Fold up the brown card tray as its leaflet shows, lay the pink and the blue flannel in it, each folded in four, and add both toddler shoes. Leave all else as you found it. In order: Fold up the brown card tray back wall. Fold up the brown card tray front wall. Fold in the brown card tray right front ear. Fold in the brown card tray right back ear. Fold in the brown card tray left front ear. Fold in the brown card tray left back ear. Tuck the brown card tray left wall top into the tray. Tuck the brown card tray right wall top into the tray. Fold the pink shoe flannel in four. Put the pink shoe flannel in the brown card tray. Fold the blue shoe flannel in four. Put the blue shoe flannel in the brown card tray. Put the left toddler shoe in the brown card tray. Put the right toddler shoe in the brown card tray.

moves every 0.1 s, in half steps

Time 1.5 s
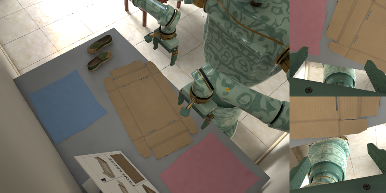C558 R527703429500600500439500579110e492660491 L547686346500600500440501580110e613636315

L502498501
E510490
R502498501 E535465
L500500500 E568433
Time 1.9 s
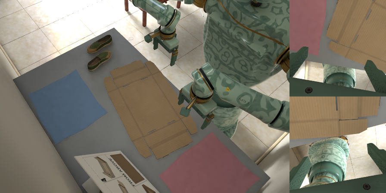C558 R527703429500600500439500579110e492660491 L547686346500600500440501580110e613636315

E593407
E600400
E585415
E554446
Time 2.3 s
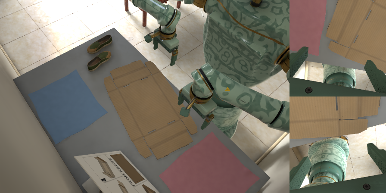C558 R527703429500600500439500579110e492660491 L547686346500600500440501580110e613636315

hold
hold
hold
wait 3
E503502
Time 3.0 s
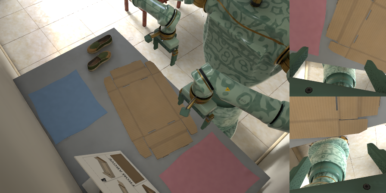C558 R527703429500600500439500579110e492660491 L547686346500600500440501580110e613636315

E520512
E550530
E585551
E614568
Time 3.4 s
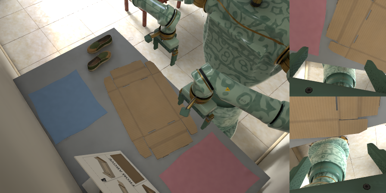C558 R527703429500600500439500579110e492660491 L547686346500600500440501580110e613636315

E630578
E630578
E614569
E584551
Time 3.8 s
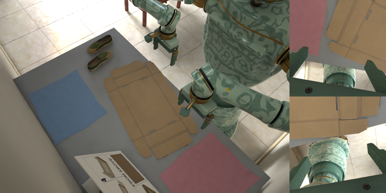C558 R527703429500600500439500579110e492660491 L547686346500600500440501580110e613636315

hold
hold
hold
hold
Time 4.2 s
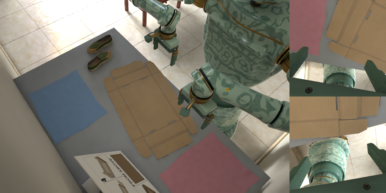C558 R527703429500600500439500579110e492660491 L547686346500600500440501580110e613636315

hold
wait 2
E497499
E483497
E460494
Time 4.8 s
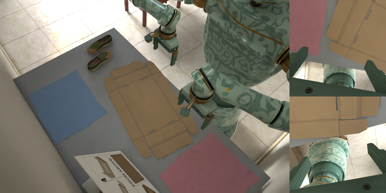C558 R527703429500600500439500579110e492660491 L547686346500600500440501580110e613636315

E431491
E402487
E375483
E355480
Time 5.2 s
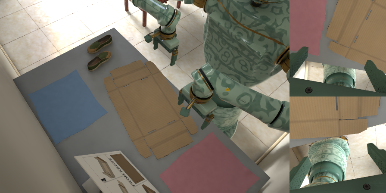C558 R527703429500600500439500579110e492660491 L547686346500600500440501580110e613636315

E339478
E329477
E327476
E332477
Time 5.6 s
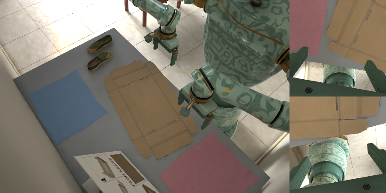C558 R527703429500600500439500579110e492660491 L547686346500600500440501580110e613636315

E344479
E360481
E383484
E411488
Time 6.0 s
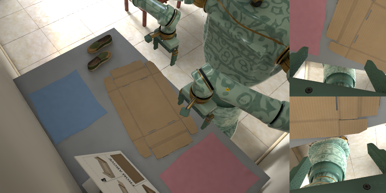C558 R527703429500600500439500579110e492660491 L547686346500600500440501580110e613636315

E441492
hold
hold
hold
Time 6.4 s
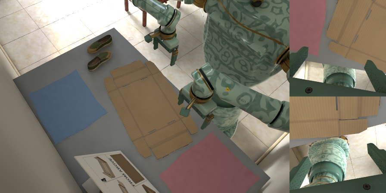C558 R527703429500600500439500579110e492660491 L547686346500600500440501580110e613636315

hold
hold
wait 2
B500496500
B500485500
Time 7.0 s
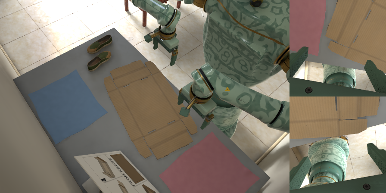C558 R526703429500600501439500579110e492660492 L546686347500600500439500580110e612636315

B500471500
B500460500
B500456499
B500457500
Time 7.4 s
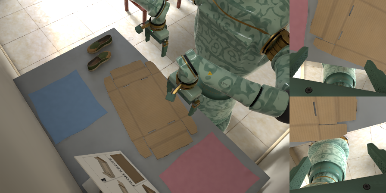C558 R516703443500600500439500579110e483660504 L536686361500600500440501580110e603636327

B500466500
B500479500
hold
hold
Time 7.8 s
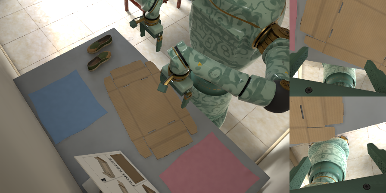C558 R511703449500600500439500579110e477660511 L531686367501600500440501580110e597636335

hold
hold
hold
hold
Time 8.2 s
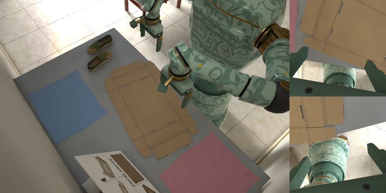C558 R511703449500600500439500579110e477660511 L531686367500600500440501580110e597636335

hold
hold
hold
L514508502
L531518502
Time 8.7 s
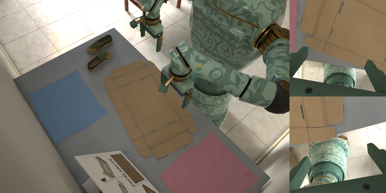C558 R511703449500600500439500579110e477660511 L532687367500600500440501580110e598636335

L549530502
L561538504
L565542503
L567542505
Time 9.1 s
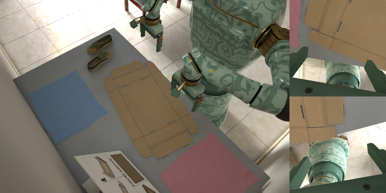C558 R511703449500600500439500579110e477660511 L544695367500600500440500580110e607640330

L567542505
L567542503
L567542503
L563542504
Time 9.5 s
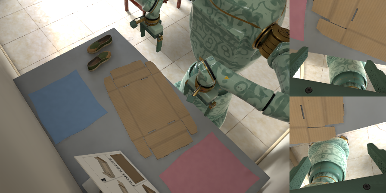C558 R511703449500600500439500579110e477660511 L558704368500600500440500580110e619646327

L553534505
L539524503
L520512501
hold
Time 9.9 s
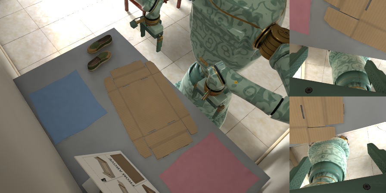C558 R511703449500600500439500579110e477660511 L566709368500600500440500580110e627649327

L502498502500500500500
hold
E502500
L500500500 E516499
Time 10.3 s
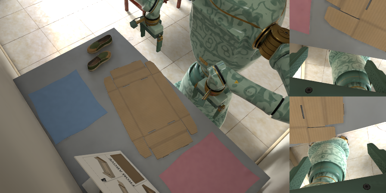C558 R511703449500600500439500579110e477660511 L567709368500600500440500580110e627649327

E543497
E576494
E608492
E632490
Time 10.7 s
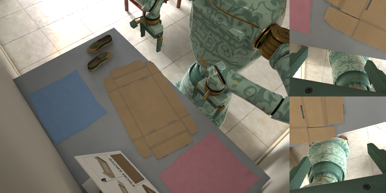C558 R511703449500600500439500579110e477660511 L567709368500600500440500580110e627649327

E645489
E645489
E633489
E609491
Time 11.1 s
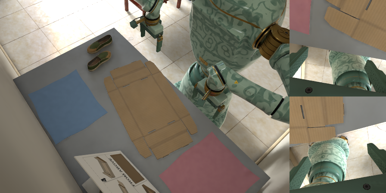C558 R511703449500600500439500579110e477660511 L567709368500600500440500580110e627649327

E576494
hold
hold
hold
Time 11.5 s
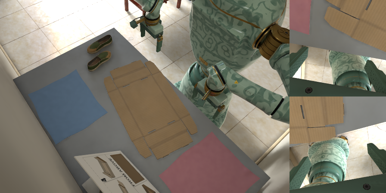C558 R511703449500600500439500579110e477660511 L567709368500600500440500580110e627649327

hold
hold
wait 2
E493504
E472518
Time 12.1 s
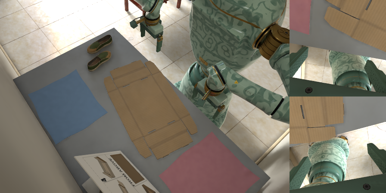C558 R511703449500600500439500579110e477660511 L567709368500600500440500580110e627649327

E444536
E426549
E429547
E452532
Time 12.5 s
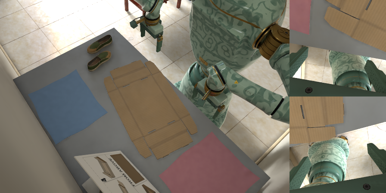C558 R511703449500600500439500579110e477660511 L567709368500600500440500580110e627649327

hold
hold
hold
hold
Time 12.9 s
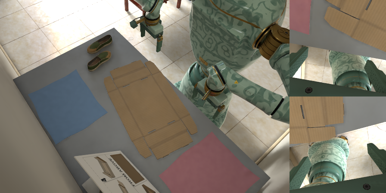C558 R511703449500600500439500579110e477660511 L567709368500600500440500580110e627649327

hold
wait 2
B504500500
B509500500
B514500500
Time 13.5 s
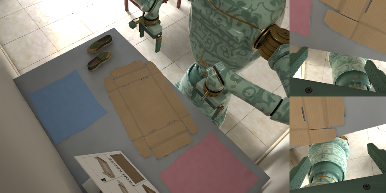C558 R509703448500600500439500579110e475660510 L565709367500600500440500580110e625649326

B518500500
B520500500
B518500500
B515500500
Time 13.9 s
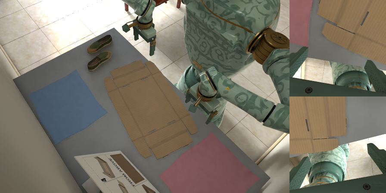C558 R503703443500600500439500579110e469660506 L558709362500600500440500580110e619650321

B511500500
B506500500
hold
hold
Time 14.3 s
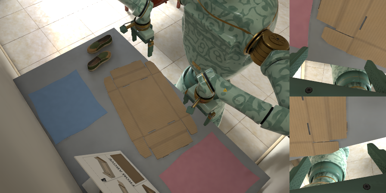C558 R502703442500600500439500579110e467660504 L557709360500600500440500580110e617649319

hold
hold
R499502494 L498502503500506500460
R501506488500502500500 L497504508500514500500
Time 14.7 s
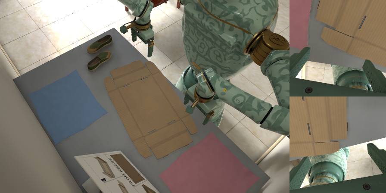C558 R501703441500600500439500579110e467660503 L556710361500600500442500582087e616650319

R501512478 L494508511499524502500
R502514474500502500500 L493510512497530500500
R502514471500504500500 L492510514497534500500
R502514471 L493510515500534500500
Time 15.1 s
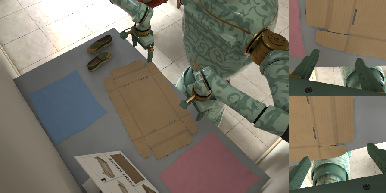C558 R502706435500600501441499581110e466662498 L555712364500600499462501592070e613651319

R500516470500504500500 L493512515500534500500
R500516470499504502500 L492512514497534500500
R501516473497504500500 L492510514497532500500
R501514473498504499500 L492510517499532502500
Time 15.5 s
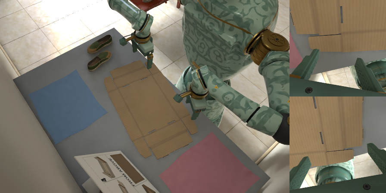C558 R502710429500600500444500583110e467664492 L553715367499600498486502599070e609654319

R502514471 L492512514499532502500
R500514470500502500500 L492512514499534502500
R502516471499504502500 L492512514497534500500
R502516471499504502500 L492510514497532500500
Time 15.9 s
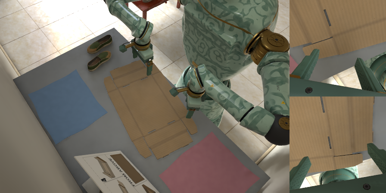C558 R502714423500600500446500584110e467666486 L551717370498600497511503599070e605657320

R502514471500504500500 L493510515500532500500
R502514471 L493510515500534500500
R502516471500504500500 L491512515499534502500
R501516473 L491512515497532500500
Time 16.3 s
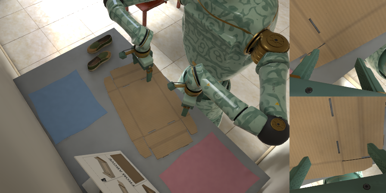C558 R502717416500600501448499585110e468668480 L549720373497600497535504594070e601660321

R500514470497504500500 L492510514497532500500
R500514470497504500500 L493510515499534502500
R502514471e508518476 L492512517499534502500
R502516471500504500500 L491512515497534500500
